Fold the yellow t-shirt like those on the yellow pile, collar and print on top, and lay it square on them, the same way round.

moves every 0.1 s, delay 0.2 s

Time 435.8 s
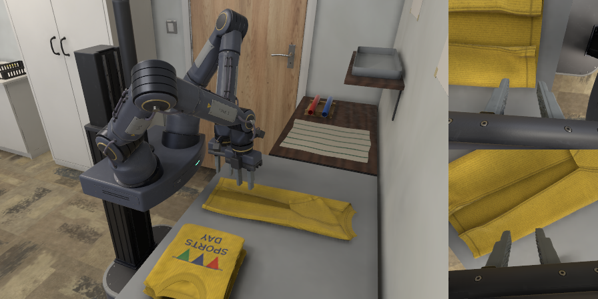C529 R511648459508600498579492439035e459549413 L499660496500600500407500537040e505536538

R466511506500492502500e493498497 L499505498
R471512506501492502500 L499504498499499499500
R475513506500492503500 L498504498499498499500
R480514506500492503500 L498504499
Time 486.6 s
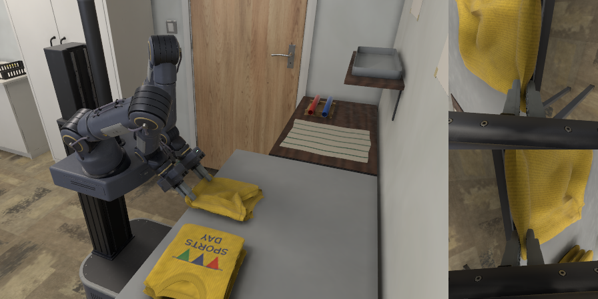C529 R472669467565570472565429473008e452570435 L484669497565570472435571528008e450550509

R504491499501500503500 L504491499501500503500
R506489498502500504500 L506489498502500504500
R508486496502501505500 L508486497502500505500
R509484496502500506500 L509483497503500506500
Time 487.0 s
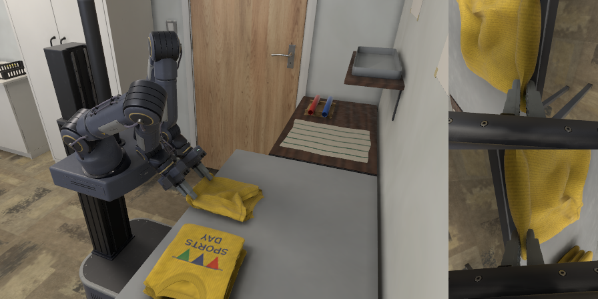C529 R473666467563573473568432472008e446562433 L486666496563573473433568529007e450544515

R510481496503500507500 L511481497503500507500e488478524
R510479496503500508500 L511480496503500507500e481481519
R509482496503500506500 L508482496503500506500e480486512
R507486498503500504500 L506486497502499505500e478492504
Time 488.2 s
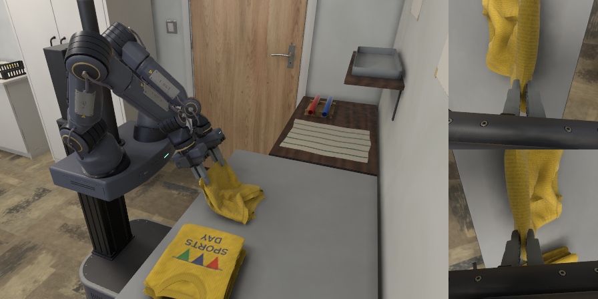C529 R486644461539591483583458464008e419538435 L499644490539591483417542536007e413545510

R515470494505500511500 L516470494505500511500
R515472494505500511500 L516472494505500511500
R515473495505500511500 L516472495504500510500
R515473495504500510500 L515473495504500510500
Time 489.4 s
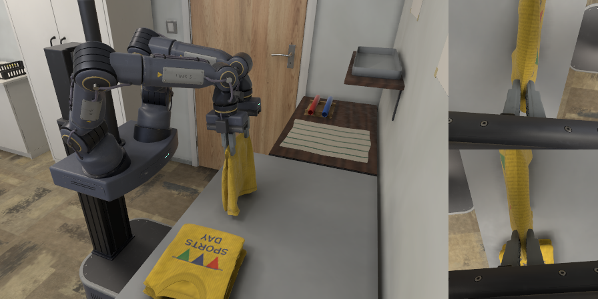C529 R504612453508600497592491461007e425544432 L517613483508600497408509539007e437546508

R503493499 L503493499
R502495500 L501496500
hold
L499499501
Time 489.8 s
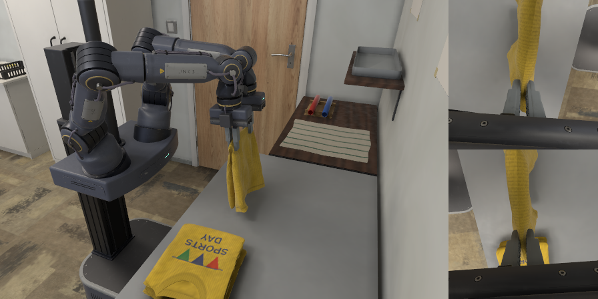C529 R506610453509600497592491461007e426544432 L518610482508600497408509539007e439547509

hold
hold
hold
R499499502500500501500
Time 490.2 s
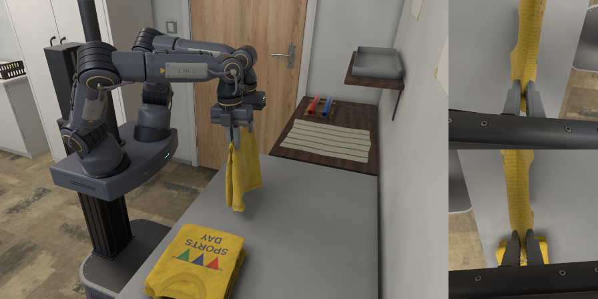C529 R506609453509600497592491461007e426544432 L518609482508600497408509539007e439546509

L500499502
hold
hold
hold
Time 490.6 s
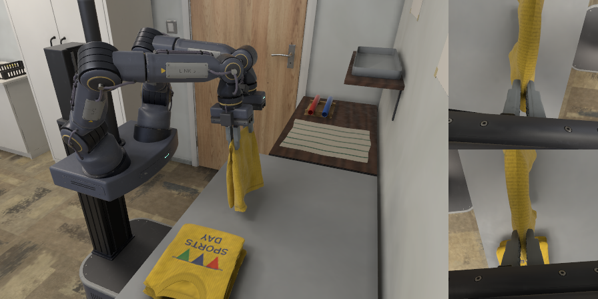C529 R506609453508600497592492461007e427544433 L519609482508600497408509539007e439546509

hold
R500498501 L499497501
R500492501e501494499 L499492501e502492501
R499484501e501485499 L499484501e502484500
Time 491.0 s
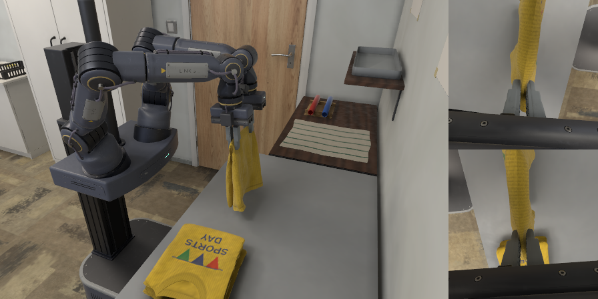C529 R506609453508600497592492461007e427544433 L519609482508600497408509539007e439546509

R499476501e501479499 L499477502e502479500
R499472501e501478500 L499472502e502478501
R499475501e501479500 L499474501e502479501
R499477501e501479500 L499477501e502479500
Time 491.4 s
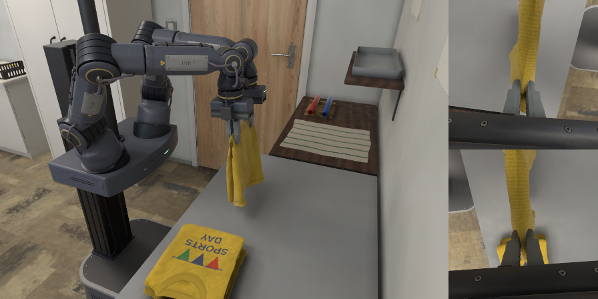C529 R506602453508600497592492461007e427536433 L519602482508600497408509539007e439538509

R499479501e501480500 L499479501e502480499
R499480501e501480500 L500480501e502480499
R499485502e502482499 L499485501e502482498
Le501491498
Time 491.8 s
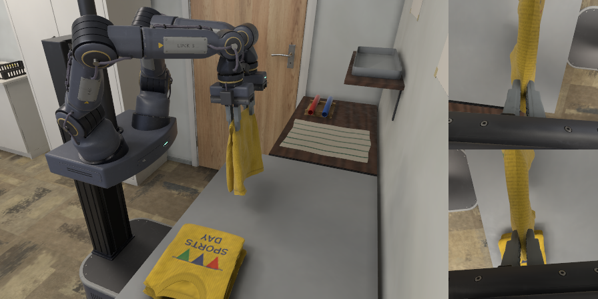C529 R506592453508600497592492461007e426527433 L518592482508600497408509539007e439529509

hold
hold
hold
hold
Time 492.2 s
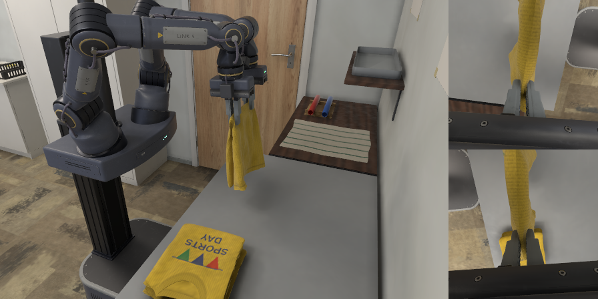C529 R506590453508600497592492461007e427524432 L518590482508600497408509539007e439526509

hold
hold
hold
hold
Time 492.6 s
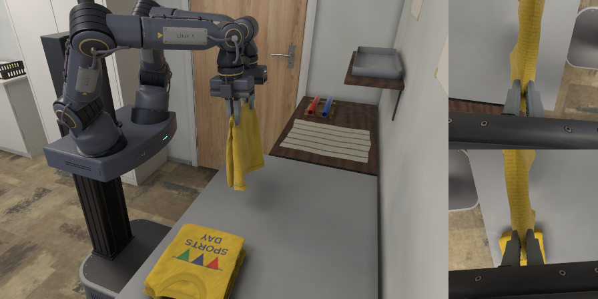C529 R506589453508600497592492461007e427524432 L518589482508600497408509539007e439526509

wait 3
B500496503
B500488507
B499479512
B499471517
L498499499 B499464522
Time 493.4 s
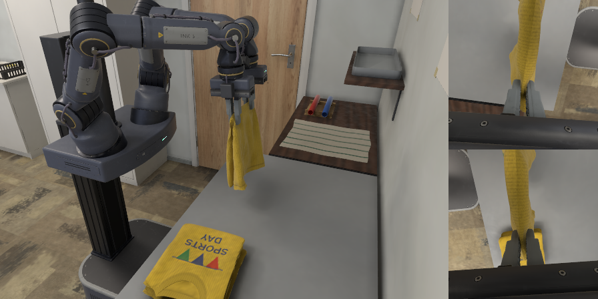C529 R506589452508600497592492462007e427524429 L518589481508600497408509538007e438526506

B500456527
B500450530
B500445533
B499439537
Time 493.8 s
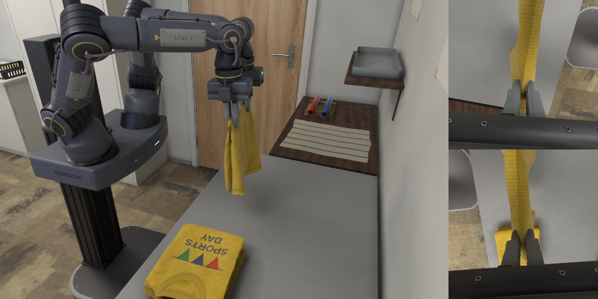C529 R504589445508600497595492469007e427524415 L514589475509600498405509531007e432526492

B500435540
R499499500 B500432541
B500430542
B500428543
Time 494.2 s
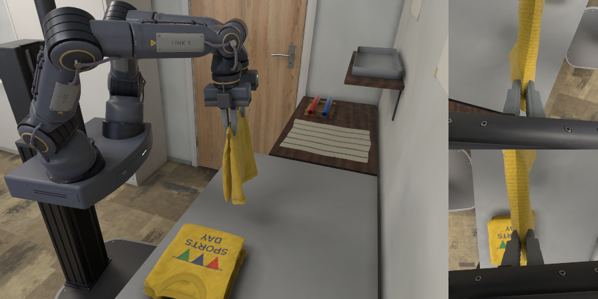C529 R503589433508600498598492480007e430524394 L509589464509600499403509521007e426526472

B500428544
B500429543
B500432541
B500435539
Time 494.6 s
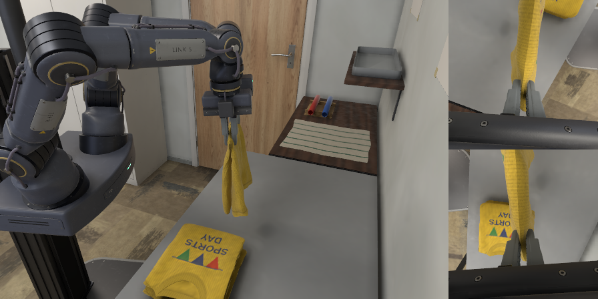C529 R503589417508600500599492494007e436524372 L505589449509600500401509506007e421526448

B500440536
B500445534
B500450531
B499456527
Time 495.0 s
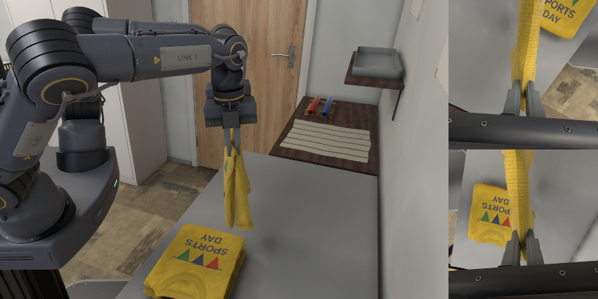C529 R505589407508600500600492504007e443524353 L503589438509600501400509497007e420526427

B499463522
B499472517
B500480512
B500488508
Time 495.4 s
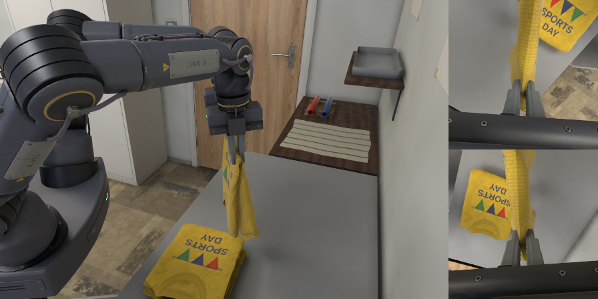C529 R507589398508600501599492512007e448524342 L503589430509600502401509489007e421526414

hold
hold
hold
hold
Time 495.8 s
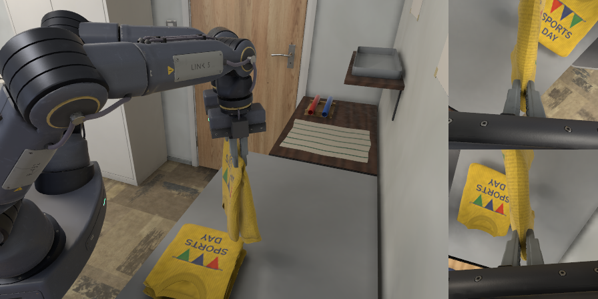C529 R507589398508600501599492513007e450524340 L503589429509600502401509487007e421526412

hold
hold
hold
hold
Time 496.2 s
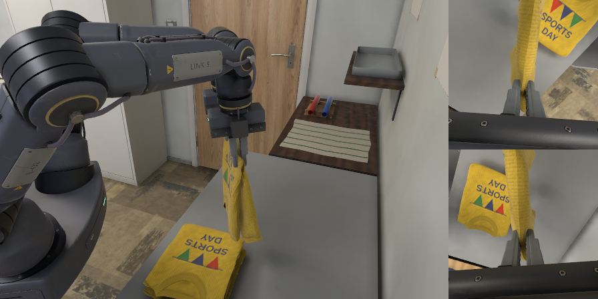C529 R507589398508600501599492513007e450524340 L503589429509600502401509487007e421526412

hold
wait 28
R498500498500499500500 L497500499500499501500
R497500496500498501500 L495500496499497501500
R495500493500497502500 L492500492499496502500
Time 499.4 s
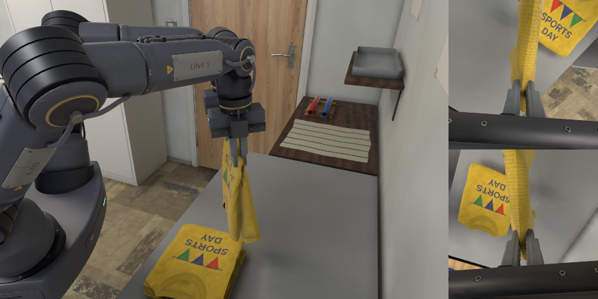C529 R507590398508600501599492514007e449524339 L503590429508600502401508487007e421526411

R494500491499496503500 L489500490499496503500
R492500488499495503500 L487500487499496504500
R491500486499494504500 L486500485499494504500
R490500483499493505500 L484500482499493505500
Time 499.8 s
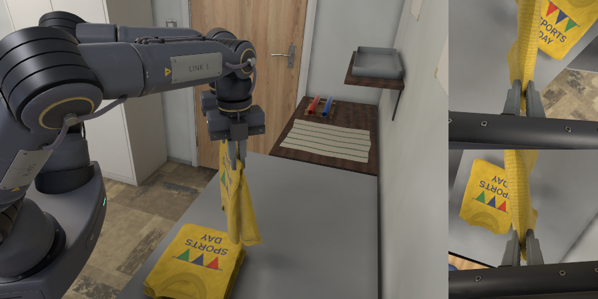C529 R505590394505600501598495518007e448524337 L500590425505600501402505482007e419527410

R490500482499492506500 L482501480499493506500
R489501480498492506500 L480501478498492506500
R488501479497491506500 L478501475498491506500
R487501478497490507500 L477501474497490506500
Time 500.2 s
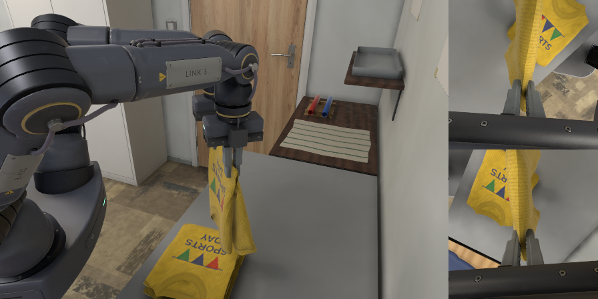C529 R502590387497600500596503529007e447524333 L493590417497600499404497472007e416528406

R488501477497490507500 L477501474497489507500
R488501477497489507500 L476501473497489507500
R487501477497488507500 L476501472497489507500
R487501478496488507500 L476501471496488507500
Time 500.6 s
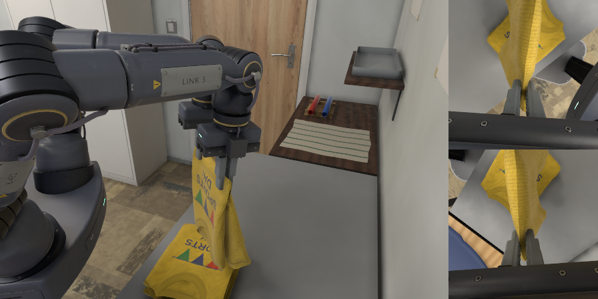C529 R497591375487599493589515544007e445524329 L482591403487599494411486456007e412528402

R487501478495488507500 L475501471495487507500
R487501479495487506500 L476502471495487506500
R488501480496487505500 L477502472496488506500
R489501482496487505500 L478501473496488506500
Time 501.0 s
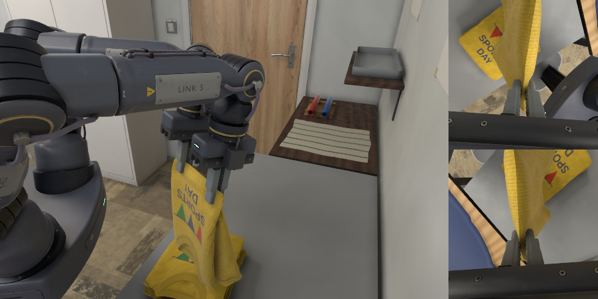C529 R492592365479597484577526558007e443524326 L473592390480597484423474442007e406528399

R489502483495488505500 L479502474495487505500
R490504485495488504500e499502495 L481504476495487504500
R490506486495487504500 L481506477495488504500
R491507488496488504500 L483507478496488503500
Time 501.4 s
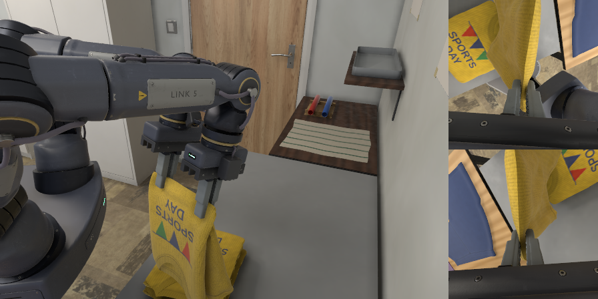C529 R488593358477594475565534568007e441523324 L465593380476594475435466432007e400528397

R492507490496489503500 L485507480496488503500
R493508492496489502500 L486508482497489502500
R494509493497489502500 L487509484497490502500
R495511495498490502500 L489511486497490501500
